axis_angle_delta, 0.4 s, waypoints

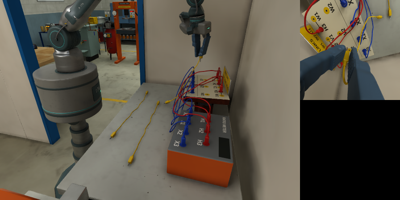R 720 -124 310, 16 11 -98, -59 81 -1, 11. Base. Camera 502 -1032 532, -2 89 -46, 100 1 -2

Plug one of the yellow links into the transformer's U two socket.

position: 4.5 5.5 -6.3; rotation: 0.74 -0.62 -0.26 10.8; gripper: 0.0
base: 0.0 0.0 0.0
